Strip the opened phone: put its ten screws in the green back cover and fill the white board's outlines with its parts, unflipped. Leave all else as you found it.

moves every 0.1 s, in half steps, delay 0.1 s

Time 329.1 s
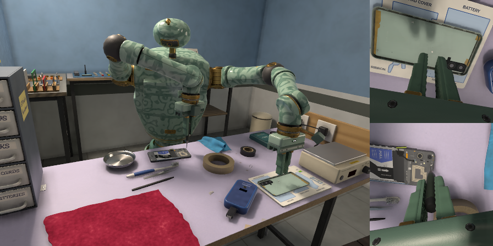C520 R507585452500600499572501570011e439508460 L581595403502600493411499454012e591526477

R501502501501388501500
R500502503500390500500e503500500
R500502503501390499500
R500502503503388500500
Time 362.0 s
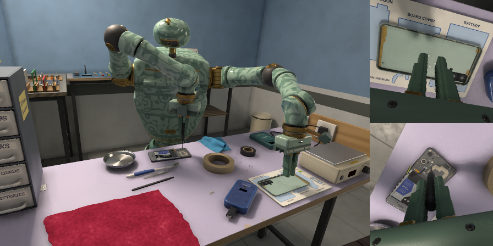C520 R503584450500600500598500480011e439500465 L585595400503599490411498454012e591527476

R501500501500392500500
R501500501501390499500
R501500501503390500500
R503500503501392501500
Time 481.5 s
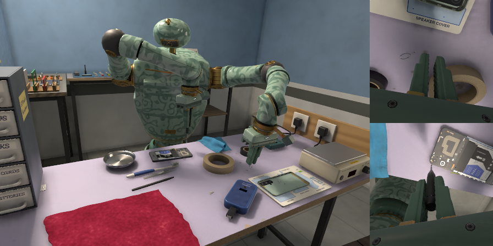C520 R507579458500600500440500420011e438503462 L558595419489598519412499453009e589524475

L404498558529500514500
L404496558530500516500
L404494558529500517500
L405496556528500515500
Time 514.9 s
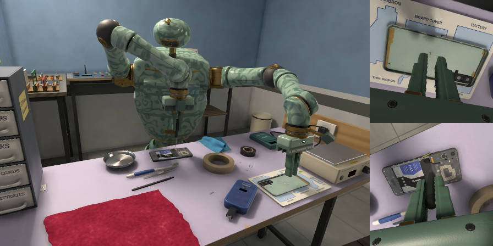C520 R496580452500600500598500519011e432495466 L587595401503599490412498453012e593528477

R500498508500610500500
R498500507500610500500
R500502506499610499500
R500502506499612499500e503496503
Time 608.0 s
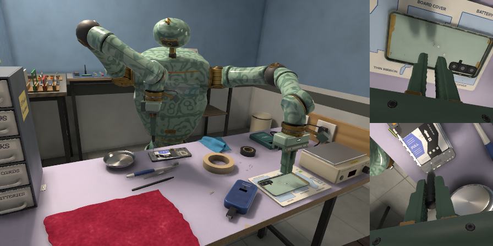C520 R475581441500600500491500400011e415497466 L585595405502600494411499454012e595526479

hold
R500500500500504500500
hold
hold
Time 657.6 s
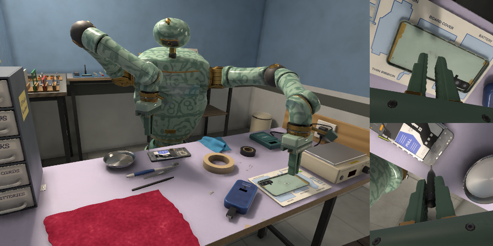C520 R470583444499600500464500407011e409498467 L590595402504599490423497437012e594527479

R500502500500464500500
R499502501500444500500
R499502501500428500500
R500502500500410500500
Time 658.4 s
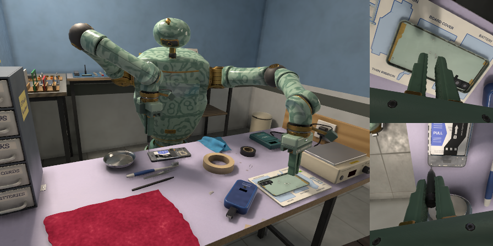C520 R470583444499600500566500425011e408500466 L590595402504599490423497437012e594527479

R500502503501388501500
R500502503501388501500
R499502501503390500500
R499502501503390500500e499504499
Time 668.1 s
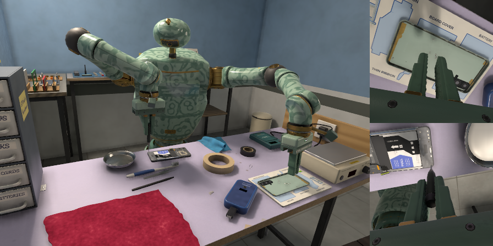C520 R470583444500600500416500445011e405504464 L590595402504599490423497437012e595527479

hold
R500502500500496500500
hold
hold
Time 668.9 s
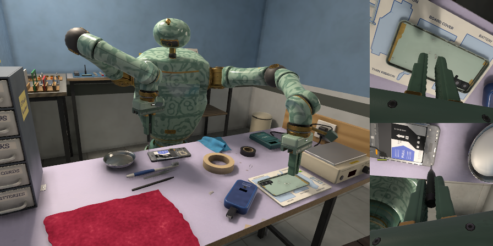C520 R470582444500600500427500431011e405504464 L590595402504599490423497437012e595527479

R501492501499568499500e503488506
R500494503499600499500
R500496503499612499500
R499498501499614499500
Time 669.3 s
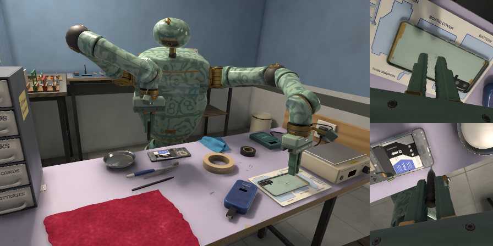C520 R470581444500600500402500483011e405502465 L590595402504599490423497437012e594527479

R499500501499616499500
R499498501499616499500
R499498501499616499500e503494503
R500498500499616499500
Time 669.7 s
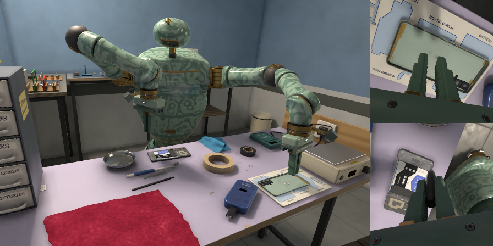C520 R470581444500600499423500564011e405502465 L590595402504599490423497437012e594527479

R501500501499618499500
R500500503499618499500e503494503
R500498503499616499500
R501498501499616499500
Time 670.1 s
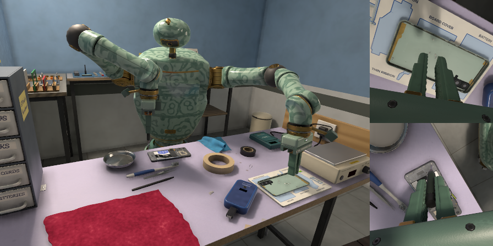C520 R470581444500600499501501600011e406501466 L590595402504599490423497437012e595527479

R500498500499616499500
R499500501499616499500e503494503
R500498503499616499500
R500498503499616499500
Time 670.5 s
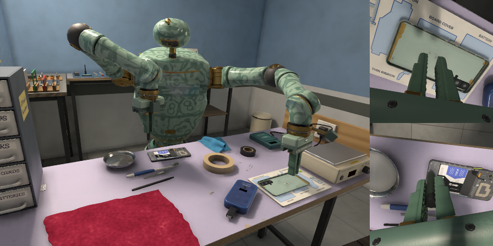C520 R470581444500600500578500562011e406500466 L590595402504599490423497437012e595527479

R501498501499616499500e506492503
R500500500499618499500
R500498500499616499500
R500498500499616499500e504492504
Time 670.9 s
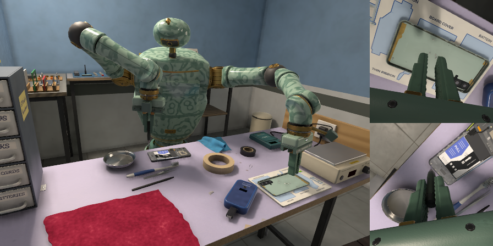C520 R470581444500600499598500479011e407498467 L590595402504599490423497437012e594527479

R500500500499618499500
R500498503499616499500
R500498503499616499500e499502499
R499500501500616497500
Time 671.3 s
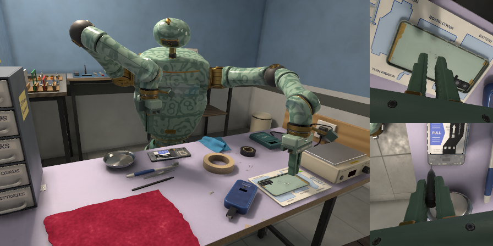C520 R470581444500600499546499411011e408497467 L590595402504599490423497437012e595527479

R500500500500618497500
R500498500500610500500
R500498500500566500500
R499498501500524500500
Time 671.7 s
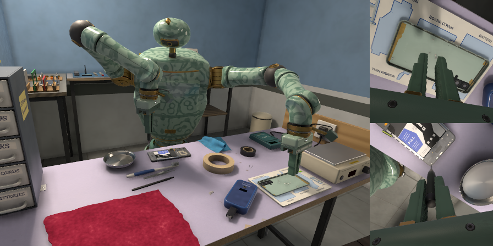C520 R470581444500600500467500406011e408497467 L590595402504599490423497437012e594527479

hold
hold
R500506503
R500510503
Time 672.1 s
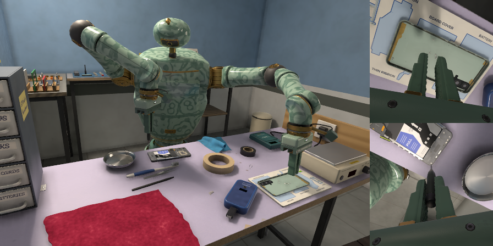C520 R470581444500600500463500407011e408497467 L590595402504599490423497437012e594527479

R499510501
R500506500
hold
hold
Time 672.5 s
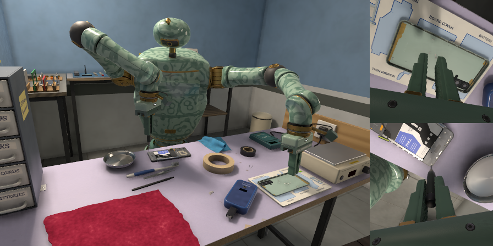C520 R470583444500600500463500407011e408498467 L590595402504599490423497437012e594527479

hold
R500498500
R500496500
hold
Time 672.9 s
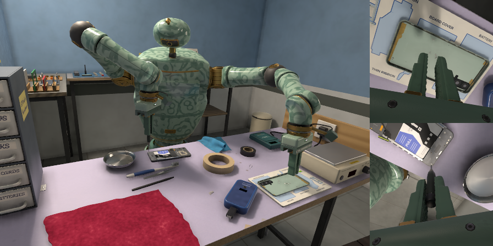C520 R470583444500600500463500407011e408498467 L590595402504599490423497437012e594527479

hold
R499500501
R500502500
R501502501
hold
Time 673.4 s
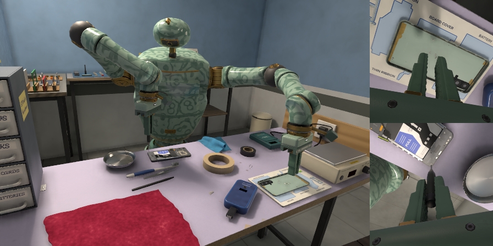C520 R470583444500600500463500407011e408498467 L590595402504599490423497437012e594527479

hold
hold
R500502500499484499500
R500504500500464500500
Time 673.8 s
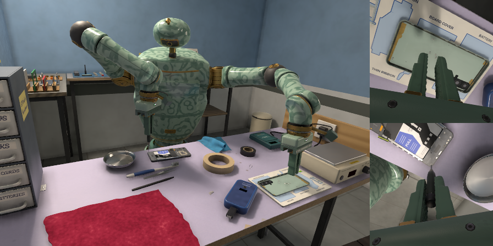C520 R470583444499600500463500407011e409498467 L590595402504599490423497437012e594527479

R500504500500444500500
R501504501500426500500
R500504503501408499500
R500504503501396499500
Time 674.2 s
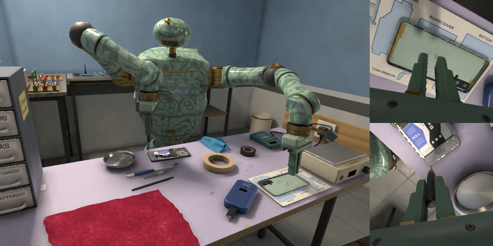C520 R470583444499600499502500400011e408499466 L590595402504599490423497437012e594527479

R501502501501390501500
R501502501501390501500
R500502503501390501500
R500502503501390499500
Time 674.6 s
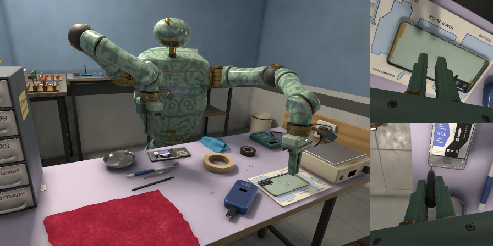C520 R470583444499600500573500432011e407500465 L590595402504599490423497437012e594527479

R500502503501390499500e497502500
R500502503501388501500
R500502503501388501500
R500502503501390501500
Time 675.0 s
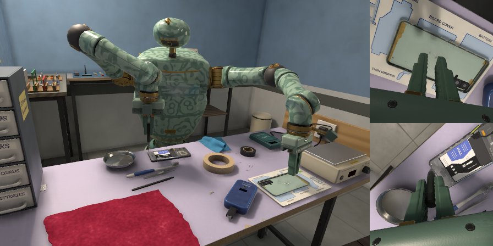C520 R470583444500600499600500509011e407501465 L590595402504599490423497437012e594527479

R500502503503390500500
R500502503501390501500
R499502501501390501500
R499502501501390501500
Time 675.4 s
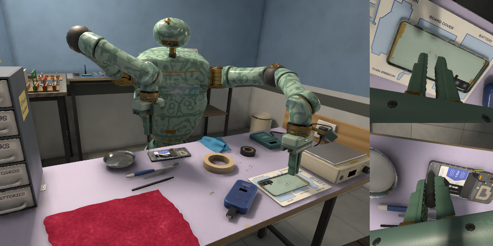C520 R470583444500600499561501579011e406502465 L590595402504599490423497437012e594527479

R499502501501390501500
R499502501501388501500e504496502
R499502501501390501500
R499502501500390503500
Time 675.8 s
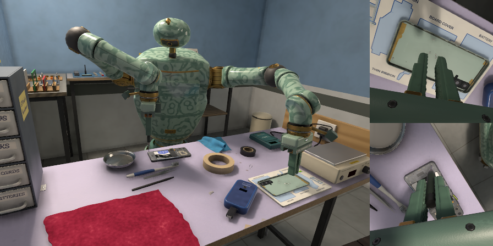C520 R470583444501600500482501598011e405502465 L590595402504599490423497437012e595527479

R499502501500388503500
R499502501501388501500
R499502501501390501500
R499502501500390503500
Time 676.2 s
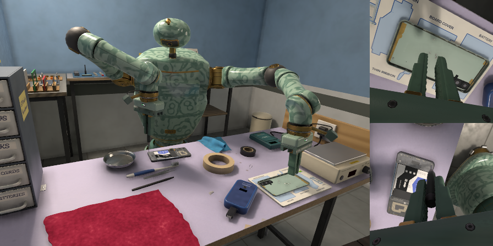C520 R470583444501600500415501553011e405503464 L590595402504599490423497437012e595527479

R500502500500390503500
R500502500500390503500
R500502500501390501500e503498500
R500502500500396500500
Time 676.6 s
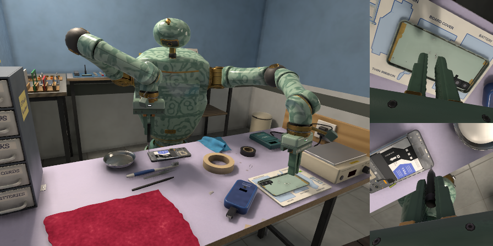C520 R470583444500600500404500473011e405504464 L590595402504599490423497437012e595527479

R500502500500434500500
hold
hold
hold
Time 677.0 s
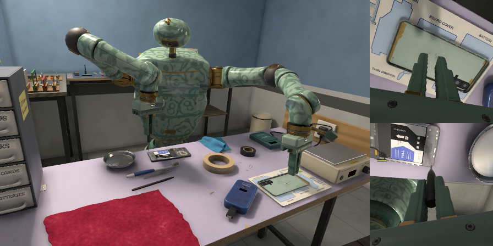C520 R470583444500600500428500431011e405504464 L590595402504599490423497437012e595527479

R500496500
R499492501
R500490503500512500500
R500490503500532500500
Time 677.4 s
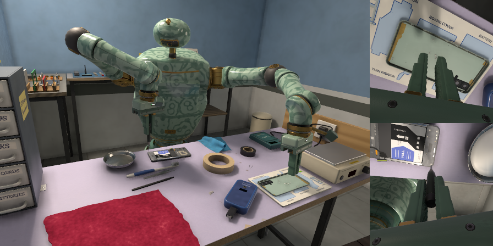C520 R470582444500600500427500432011e405503464 L590595402504599490423497437012e595527479

R500492500499566499500
R500494500499596499500
R500496503499608499500e503494503
R500498503500610500500
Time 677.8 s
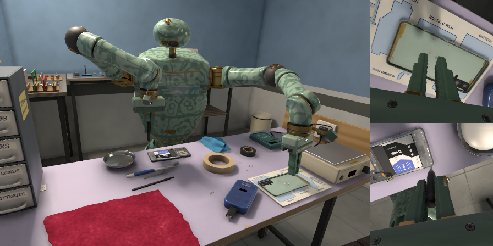C520 R470581444500600500402500481011e405503465 L590595402504599490423497437012e595527479

R499498501500610500500
R499500501499612499500
R500500500499612499500e503494503
R501498501499610499500
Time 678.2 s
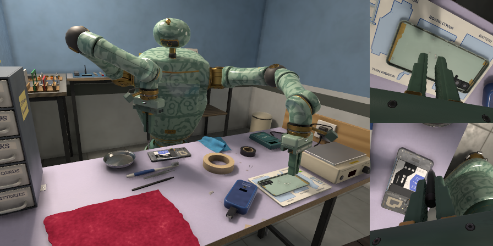C520 R470581444500600500420500561011e405502465 L590595402504599490423497437012e595527479

R500498503499610499500
R500498503499612499500
R499498501499612499500
R501498501499612499500e506492503
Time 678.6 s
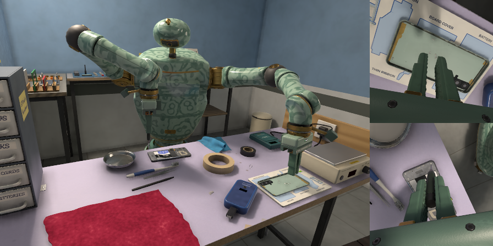C520 R470581444500600500492500600011e405501466 L590595402504599490423497437012e595527479

R501500501499612499500
R499498501499612499500
R499500501500610500500
R500500500500612500500e506492503
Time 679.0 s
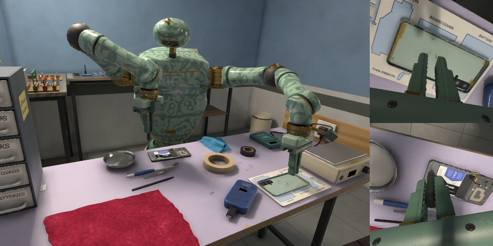C520 R470581444500600500570500572011e406500466 L590595402504599490423497437012e595527479

R501498501499612499500
R500498503499610499500
R499498501499610499500
R500498500499612499500e510490505
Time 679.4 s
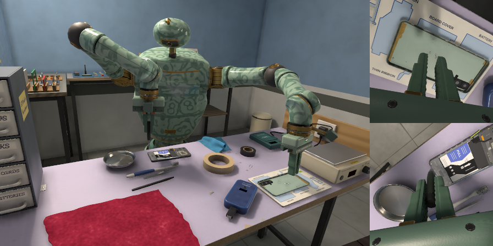C520 R470581444500600500600500496011e407499466 L590595402504599490423497437012e595527479

R500498500500612500500
R500498503500604500500
R500500503500566500500
hold
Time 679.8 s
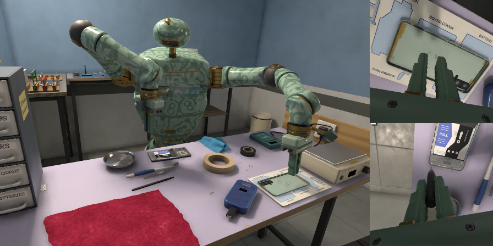C520 R470581444500600500568500427011e408497467 L590595402504599490423497437012e595527479

R500498500500504500500
hold
R499500501
R499506501
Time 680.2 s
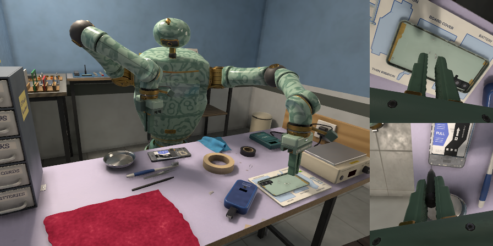C520 R470581444500600500565500424011e408497467 L590595402504599490423497437012e595527479

R500510500
R500508500
R500506500
hold
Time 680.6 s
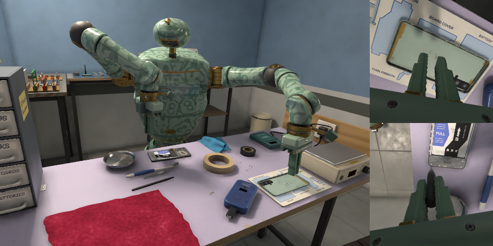C520 R470583444500600500565500424011e408498467 L590595402504599490423497437012e595527479

hold
hold
hold
R499502501499484499500
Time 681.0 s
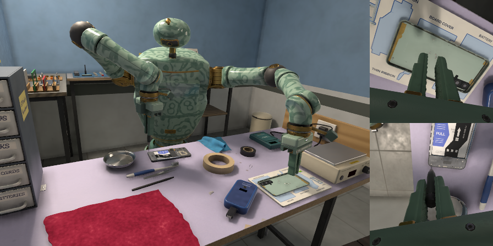C520 R470583444500600500565500424011e408498467 L590595402504599490423497437012e595527479

R499502501500464500500
R500502500500444500500
R500502500500428500500
R501502501500412500500
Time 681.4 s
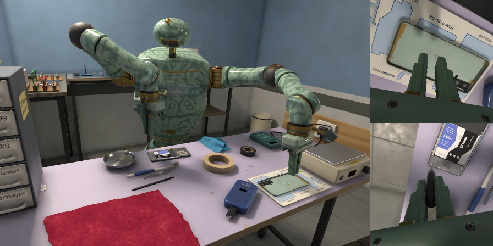C520 R470583444500600500585500448011e408499466 L590595402504599490423497437012e595527479

R501502501500400500500
R500500503500396500500
R499500501500398500500e497502500
R499500501501398501500
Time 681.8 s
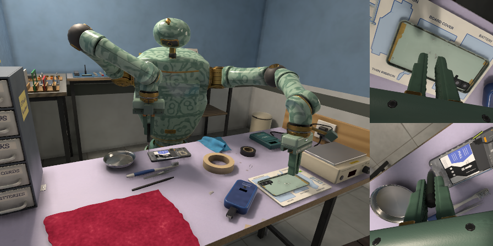C520 R470583444500600499598500519011e407500466 L590595402504599490423497437012e594527479

R499500501501396501500
R499500501501398501500
R499500501501398501500
R500500500501398501500
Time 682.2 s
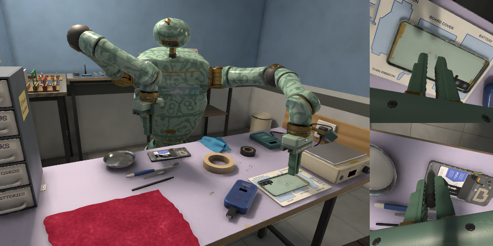C520 R470583444500600500557500582011e406501465 L590595402504599490423497437012e595527479

R500500500500398500500e504496502
R500500500500396500500
R500500500499396501500
R500500500499398501500
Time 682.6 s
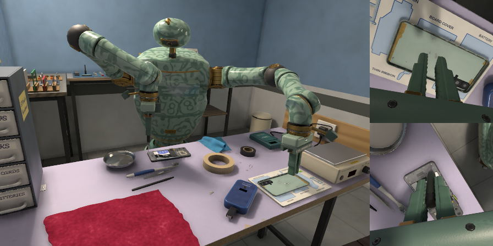C520 R470583444500600500482500598011e406501465 L590595402504599490423497437012e595527479

R500500500501398501500
R500500500501398501500
R499500501500398500500
R499500501500398500500
